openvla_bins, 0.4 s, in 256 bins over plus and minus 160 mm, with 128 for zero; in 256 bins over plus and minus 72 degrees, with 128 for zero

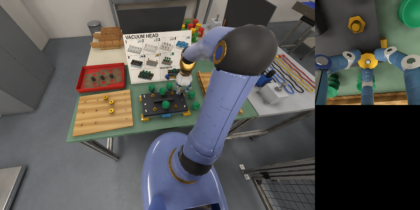R 143 -86 739, 1 53 84, 55 -71 44, 21, tips 0 -19 146, 18 9 146, -15 9 146. Base. Head -9 57. Camera 635, 0 -54 -84

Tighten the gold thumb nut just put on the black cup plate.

128 128 128 128 152 165 11 128 129 127 125 127 125 130 127 125 128 128 128 128 128
